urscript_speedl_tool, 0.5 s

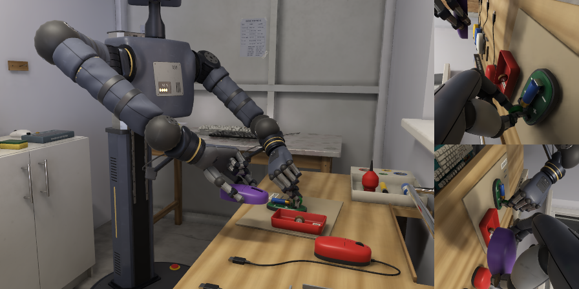R 62 251 789, 69 64 -32, 42 0 91, 50, tips 14 13 124, 22 79 125, 4 78 125, -10 43 55, -22 42 51. L 213 308 954, 61 74 -29, 43 0 90, 0, tips 15 -37 124, 16 -56 126, 6 -44 69, -10 -40 61, -21 -40 55. Base. Camera 358, 0 18 98, 100 -1 0

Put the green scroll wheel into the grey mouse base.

speedl(in_tool([0.000, 0.000, 0.000, 0.00, 0.00, 0.00]), a=5) # right
rq_move(161) # right
set_thumb([0.000, 0.000, 0.000]) # right
set_index([0.000, 0.000, 0.000]) # right
set_middle([0.000, 0.000, 0.000]) # right
set_ring([0.000, 0.000, 0.000]) # right
set_little([0.000, 0.000, 0.000]) # right
speedl(in_tool([0.003, 0.000, 0.004, 0.00, 0.00, 0.00]), a=5) # left
rq_move(255) # left
set_thumb([-0.002, 0.008, 0.003]) # left
set_index([-0.002, -0.008, 0.002]) # left
set_middle([0.000, 0.000, 0.000]) # left
set_ring([0.000, -0.002, 0.001]) # left
set_little([0.000, 0.000, 0.000]) # left
set_base([0.000, 0.000, 0.000])
